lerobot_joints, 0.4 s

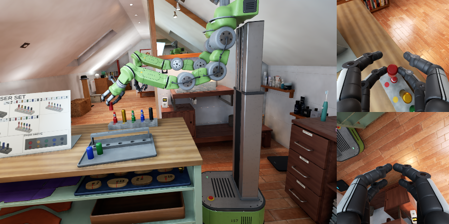R joints -3 34 52 24 117 143 144, 646 -199 175, -1 -11 -99, 94 -33 3, 0, tips 18 -8 146, 18 8 147, -18 20 147, -18 -20 147. L joints 10 14 50 46 51 -83 77, 750 205 167, 67 -32 -67, -44 -90 -1, 40, tips 18 28 147, 18 -28 147, -18 -18 148, -18 17 148. Torso joints 724. Base. Camera 284 1288 369, 10 -96 -25, -99 -9 -7
{"right_j1.pos": -2.6, "right_j2.pos": 34.4, "right_j3.pos": 51.7, "right_j4.pos": 24.2, "right_j5.pos": 117.1, "right_j6.pos": 143.3, "right_j7.pos": 143.5, "right_grip.pos": 0, "right_thumb_x.pos": 18.4, "right_thumb_y.pos": -8.0, "right_thumb_z.pos": 146.3, "right_index_x.pos": 18.4, "right_index_y.pos": 8.1, "right_index_z.pos": 146.6, "right_middle_x.pos": -18.4, "right_middle_y.pos": 19.7, "right_middle_z.pos": 147.0, "right_ring_x.pos": -18.4, "right_ring_y.pos": -19.7, "right_ring_z.pos": 146.8, "left_j1.pos": 10.1, "left_j2.pos": 13.8, "left_j3.pos": 50.3, "left_j4.pos": 46.0, "left_j5.pos": 51.4, "left_j6.pos": -83.1, "left_j7.pos": 77.2, "left_grip.pos": 32, "left_thumb_x.pos": 18.4, "left_thumb_y.pos": 28.0, "left_thumb_z.pos": 146.9, "left_index_x.pos": 18.4, "left_index_y.pos": -28.1, "left_index_z.pos": 146.5, "left_middle_x.pos": -18.4, "left_middle_y.pos": -18.0, "left_middle_z.pos": 147.7, "left_ring_x.pos": -18.4, "left_ring_y.pos": 17.1, "left_ring_z.pos": 148.0, "t1.pos": 724.1, "forward.pos": 0.0, "left.pos": 0.0, "turn_left.pos": 0.0}

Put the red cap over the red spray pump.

{"right_j1.pos": -2.6, "right_j2.pos": 34.4, "right_j3.pos": 51.7, "right_j4.pos": 24.2, "right_j5.pos": 117.1, "right_j6.pos": 143.3, "right_j7.pos": 143.5, "right_grip.pos": 0, "right_thumb_x.pos": 18.4, "right_thumb_y.pos": -7.9, "right_thumb_z.pos": 146.2, "right_index_x.pos": 18.4, "right_index_y.pos": 8.0, "right_index_z.pos": 146.6, "right_middle_x.pos": -18.4, "right_middle_y.pos": 20.2, "right_middle_z.pos": 147.5, "right_ring_x.pos": -18.4, "right_ring_y.pos": -19.9, "right_ring_z.pos": 146.7, "left_j1.pos": 10.1, "left_j2.pos": 13.6, "left_j3.pos": 50.0, "left_j4.pos": 46.1, "left_j5.pos": 51.3, "left_j6.pos": -82.5, "left_j7.pos": 76.7, "left_grip.pos": 32, "left_thumb_x.pos": 18.4, "left_thumb_y.pos": 28.7, "left_thumb_z.pos": 146.4, "left_index_x.pos": 18.4, "left_index_y.pos": -28.9, "left_index_z.pos": 146.5, "left_middle_x.pos": -18.4, "left_middle_y.pos": -8.7, "left_middle_z.pos": 144.6, "left_ring_x.pos": -18.4, "left_ring_y.pos": 7.7, "left_ring_z.pos": 145.2, "t1.pos": 724.1, "forward.pos": 0.1, "left.pos": -0.2, "turn_left.pos": 0.0}
